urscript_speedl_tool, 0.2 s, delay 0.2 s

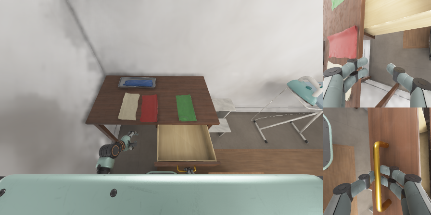R 197 912 70, -28 64 71, 0 -74 67, 3, tips 0 -10 145, 12 12 146, -12 9 146. L -172 739 254, 31 78 55, 0 57 -82, 36, tips 0 27 145, 12 -26 147, -12 -26 147. Base. Head 0 55. Camera 1622, 1 82 57, 100 -1 0

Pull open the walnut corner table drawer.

speedl(in_tool([0.005, -0.016, -0.017, 0.00, 0.00, 0.00]), a=5) # right
rq_move(255) # right
set_thumb([0.000, 0.000, 0.000]) # right
set_index([0.000, 0.000, 0.000]) # right
set_middle([0.000, 0.000, 0.000]) # right
speedl(in_tool([0.000, 0.000, 0.000, 0.00, 0.00, 0.00]), a=5) # left
rq_move(182) # left
set_thumb([0.000, 0.000, 0.000]) # left
set_index([0.000, 0.000, 0.000]) # left
set_middle([0.000, 0.000, 0.000]) # left
set_base([0.000, 0.000, 0.00])
set_head([0.00, 0.00])
